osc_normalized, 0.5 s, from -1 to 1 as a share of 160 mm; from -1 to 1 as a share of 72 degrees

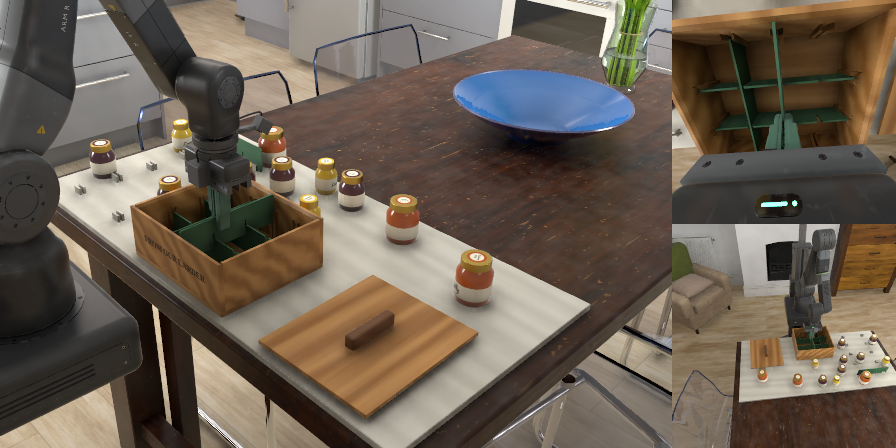R 389 1 100, 0 0 -100, 3 -100 0, 2. Base. Camera -188 -888 697, 59 63 -50, 74 -67 2

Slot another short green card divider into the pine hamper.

[0.003, 0.000, -0.207, 0.000, 0.002, -0.001, 0.70, 0.000, 0.000, 0.000]
